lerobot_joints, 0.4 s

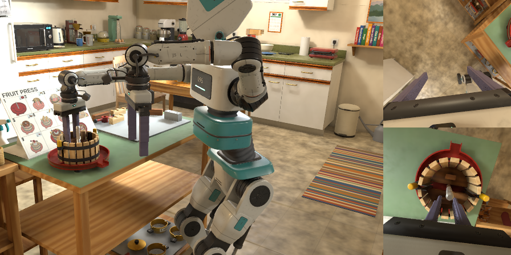R joints 90 8 -87 30 -93 91 -106, 644 -171 87, -1 0 -100, 79 62 -1, 34. L joints -39 136 39 82 125 -86 21, 493 356 244, 0 0 -100, 0 -100 0, 128. Torso joints 317. Base. Camera 739 1369 630, -36 -88 -30, -93 37 4
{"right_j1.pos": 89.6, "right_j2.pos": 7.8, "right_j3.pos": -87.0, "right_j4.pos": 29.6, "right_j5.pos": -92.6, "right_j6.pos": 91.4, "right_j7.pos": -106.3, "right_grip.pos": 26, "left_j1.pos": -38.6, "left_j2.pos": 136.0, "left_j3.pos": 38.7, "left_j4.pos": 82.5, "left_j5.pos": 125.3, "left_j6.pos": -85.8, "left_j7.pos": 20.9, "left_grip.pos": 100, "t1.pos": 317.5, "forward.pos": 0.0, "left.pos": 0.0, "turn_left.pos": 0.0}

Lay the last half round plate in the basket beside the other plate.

{"right_j1.pos": 86.7, "right_j2.pos": 7.8, "right_j3.pos": -87.6, "right_j4.pos": 29.4, "right_j5.pos": -93.2, "right_j6.pos": 88.4, "right_j7.pos": -106.4, "right_grip.pos": 0, "left_j1.pos": -38.6, "left_j2.pos": 136.0, "left_j3.pos": 38.7, "left_j4.pos": 82.5, "left_j5.pos": 125.3, "left_j6.pos": -85.8, "left_j7.pos": 20.9, "left_grip.pos": 100, "t1.pos": 317.5, "forward.pos": 0.0, "left.pos": 0.1, "turn_left.pos": 0.0}
